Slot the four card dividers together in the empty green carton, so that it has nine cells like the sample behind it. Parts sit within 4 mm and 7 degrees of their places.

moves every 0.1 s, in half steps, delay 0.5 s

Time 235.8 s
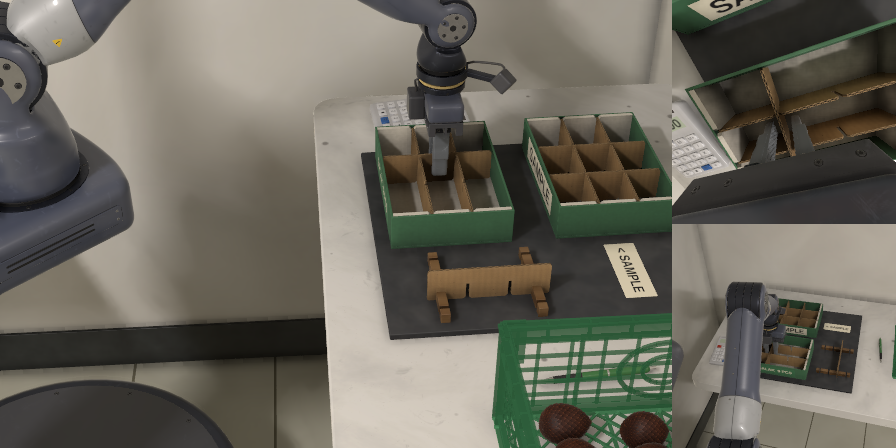C536 R528719582500600500505500400024e465608569

R519492384
R518498382
R518498382500500500500
R519498380
R518500382
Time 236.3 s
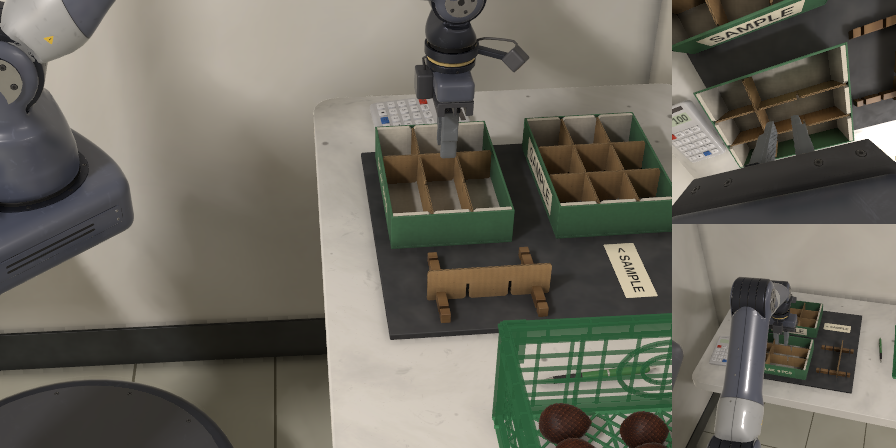C536 R531705566500600500505500400024e461601560

R516504398
R513510414
R509516439
R506520464
R501516485
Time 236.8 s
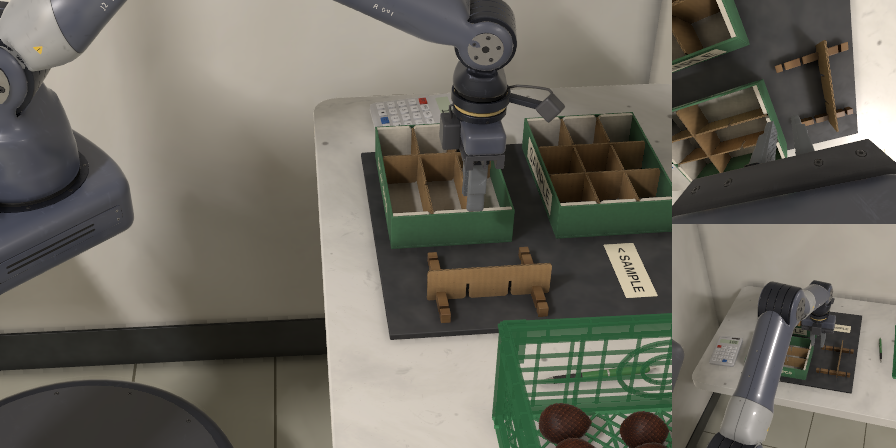C536 R537705533499600500505500400024e464605544

R499510496
hold
hold
hold
R498506501
